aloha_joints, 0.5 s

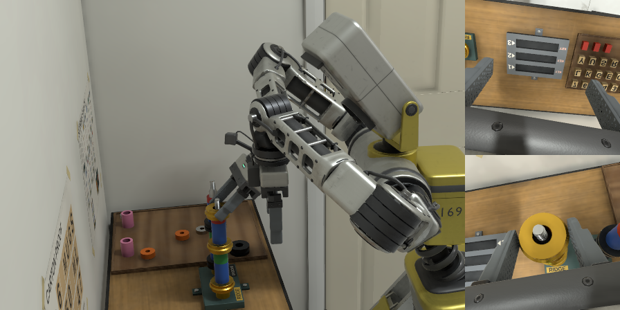R joints 128 18 -104 125 -108 73 102, 414 7 239, 71 13 -70, 19 -98 0, 57. L joints 146 59 -106 115 130 -107 58, 305 245 322, 0 0 -100, 0 100 0, 110. Torso joints 274. Base. Camera 363 1465 945, 1 -93 -37, -100 1 -5
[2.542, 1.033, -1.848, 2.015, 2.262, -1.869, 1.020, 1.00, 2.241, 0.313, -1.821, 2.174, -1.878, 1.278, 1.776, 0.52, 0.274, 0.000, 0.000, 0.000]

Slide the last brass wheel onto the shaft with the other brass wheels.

[2.542, 1.033, -1.848, 2.016, 2.262, -1.869, 1.020, 1.00, 2.240, 0.313, -1.821, 2.173, -1.879, 1.278, 1.774, 0.62, 0.274, 0.000, 0.000, 0.000]
